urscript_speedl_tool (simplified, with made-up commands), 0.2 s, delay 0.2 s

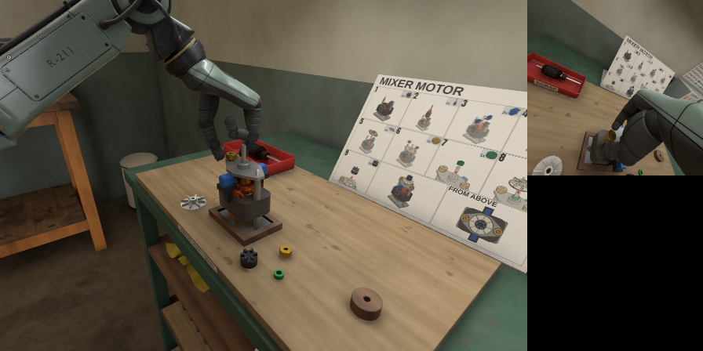R -56 193 507, 0 100 0, 95 0 31, 13, tips 19 33 148, 20 79 150, 8 52 85, -13 48 78. Camera 350, 1 43 90, 100 -2 0

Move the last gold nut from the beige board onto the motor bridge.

speedl(in_tool([-0.092, 0.032, -0.085, -0.01, 0.00, -0.29]), a=5)
rq_move(225)
set_thumb([0.000, 0.000, 0.000])
set_index([0.000, 0.000, 0.000])
set_middle([0.000, 0.000, 0.000])
set_ring([0.000, 0.000, 0.000])
